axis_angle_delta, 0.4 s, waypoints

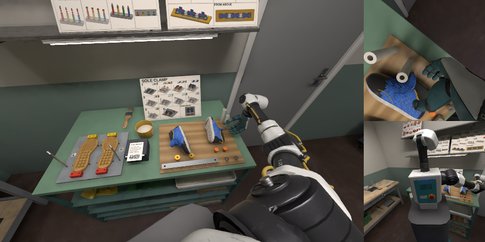R 410 -581 91, 37 72 -58, -19 -56 -81, 64, tips 15 7 125, 21 85 125, 4 86 126, -12 86 122, -28 88 109. Base. Head -30 45. Camera 62 -48 709, 61 -35 -71, -50 -87 0

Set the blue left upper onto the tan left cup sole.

position: -0.4 0.0 -1.5; rotation: 0.51 0.39 -0.77 6.7; gripper: 6.3; thumb: 0.0 0.1 0.0; index: 0.0 0.0 0.0; middle: 0.0 -0.1 0.0; ring: 0.0 0.1 0.0; little: 0.0 0.0 0.0
base: 0.0 0.0 0.0
head: 0.1 0.0
